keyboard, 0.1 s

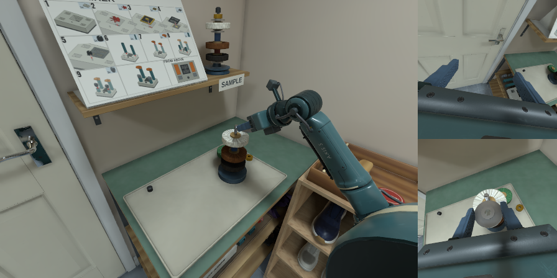R 128 288 540, -44 61 67, 84 0 55, 51. L -530 123 9, -24 48 85, 95 -5 30, 110. Base. Head -27 32. Camera 551, 0 53 85, 100 0 0

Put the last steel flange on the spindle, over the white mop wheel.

R> a7 w11 x10
